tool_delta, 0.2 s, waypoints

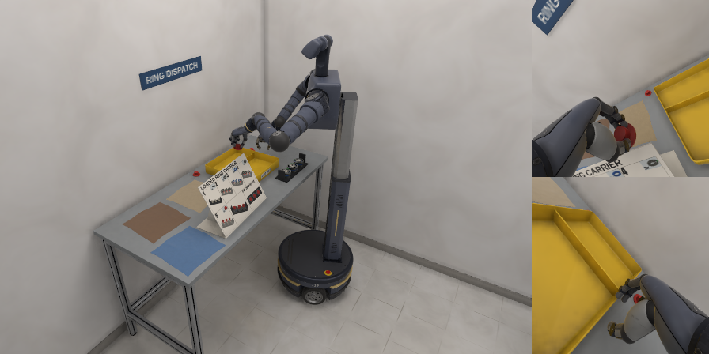R -18 1145 2312, 0 100 0, -97 0 24, 44, tips 15 18 125, 24 76 125, 6 77 125, -10 40 66, -22 38 59. L -157 919 1890, -13 99 5, 93 14 -35, 20, tips 16 -28 124, 24 -61 126, 6 -65 125, -10 -43 56, -22 -42 51. Base. Camera 1246, 0 51 86, 100 0 0

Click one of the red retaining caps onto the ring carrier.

R465535499500500506501t500500500i500500499m500500500r500500501l500500500 L500500500500500500485t501488497i499505498m500506498r500501500l500500500 B500500500
